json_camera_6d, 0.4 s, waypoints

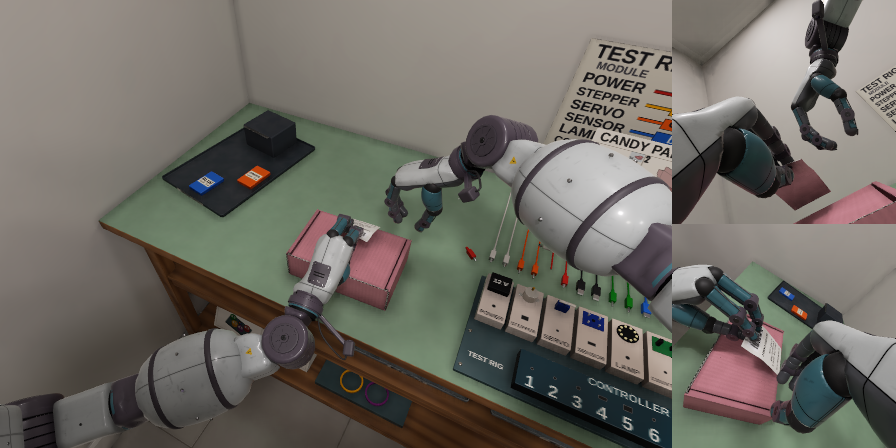R 153 -11 831, -1 69 72, -80 -44 41, 26, tips 21 35 153, 30 81 154, 6 81 154. L 36 22 822, 37 -41 84, -14 87 48, 0, tips 21 -49 152, 29 -65 154, 6 -66 154. Base. Camera 1558, 1 -69 -72
{"right": {"position": [0.153, -0.011, 0.831], "rotation": [-0.599, 0.571, -0.562, -0.801, -0.439, 0.407], "gripper": 0.026, "thumb": [0.021, 0.035, 0.153], "index": [0.030, 0.081, 0.154], "middle": [0.006, 0.081, 0.154]}, "left": {"position": [0.036, 0.022, 0.822], "rotation": [0.920, 0.291, -0.262, -0.137, 0.866, 0.480], "gripper": 0.000, "thumb": [0.021, -0.049, 0.152], "index": [0.029, -0.065, 0.154], "middle": [0.006, -0.066, 0.154]}, "base": [0.000, 0.000, 0.000]}

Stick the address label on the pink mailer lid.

{"right": {"position": [0.154, -0.011, 0.831], "rotation": [-0.599, 0.571, -0.561, -0.801, -0.439, 0.407], "gripper": 0.027, "thumb": [0.022, 0.034, 0.153], "index": [0.030, 0.080, 0.154], "middle": [0.006, 0.082, 0.154]}, "left": {"position": [0.031, 0.048, 0.831], "rotation": [0.924, 0.285, -0.257, -0.134, 0.867, 0.480], "gripper": 0.000, "thumb": [0.024, -0.059, 0.149], "index": [0.029, -0.057, 0.151], "middle": [0.007, -0.063, 0.153]}, "base": [0.001, 0.000, 0.000]}
